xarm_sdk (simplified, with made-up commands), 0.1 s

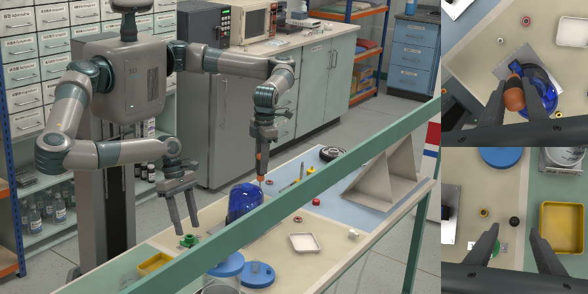R 588 -271 103, 34 -2 -94, -7 -100 0, 58. L 622 71 198, 0 0 -100, 86 -51 0, 29. Base. Camera 1623 -1442 1020, -57 73 -38, 78 63 3
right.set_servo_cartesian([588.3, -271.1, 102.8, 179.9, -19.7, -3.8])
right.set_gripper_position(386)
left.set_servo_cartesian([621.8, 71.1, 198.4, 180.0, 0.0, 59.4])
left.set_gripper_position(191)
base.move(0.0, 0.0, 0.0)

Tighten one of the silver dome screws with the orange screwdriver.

right.set_servo_cartesian([588.4, -271.3, 104.0, 180.0, -19.7, -3.8])
left.set_servo_cartesian([621.6, 70.4, 195.4, 180.1, 0.0, 77.9])
left.set_gripper_position(127)
